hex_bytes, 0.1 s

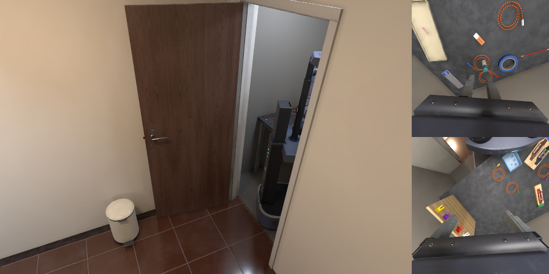R 1173 898 1601, 0 100 0, 10 0 99, 110. L 1074 1143 2429, -5 98 20, -99 -7 10, 26. Base. Camera 2210, 0 56 83, 100 -1 0

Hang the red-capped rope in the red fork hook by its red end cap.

8028047FF80080080000074F87C8D97EA7E9738C33800800800
